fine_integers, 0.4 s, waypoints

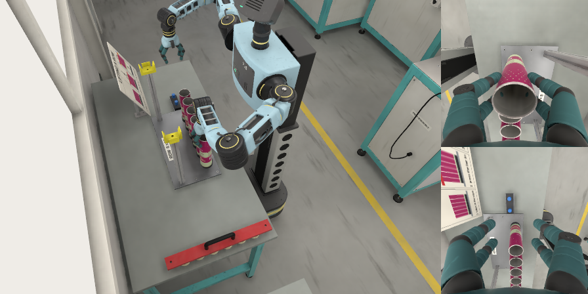R 314 -418 1071, 0 0 -100, -100 0 0, 59, tips 19 -38 131, 19 38 131, -19 38 131, -19 -38 131. L 317 75 978, 0 1 -100, 100 1 0, 39, tips 19 28 130, 19 -28 131, -19 -27 131, -19 27 131. Base. Camera 550 875 2079, -21 -55 -81, -93 36 0
31376,-41796,107077,22218,-22156,24,5931,1857,-3772,13113,1857,3778,13133,-1857,3779,13133,-1857,-3791,13128,31669,7515,97788,-22109,-22221,-145,3905,1876,2756,13040,1857,-2769,13074,-1857,-2732,13056,-1857,2734,13073,0,0,0

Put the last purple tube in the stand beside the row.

31338,-41749,107100,22240,-22188,-28,5992,1857,-3812,13126,1857,3871,13153,-1857,3871,13152,-1857,-3888,13147,30592,4933,96316,-22179,-22274,-4,2308,1851,1486,12732,1957,-669,12474,-1757,-732,12456,-1757,734,12473,75,96,0
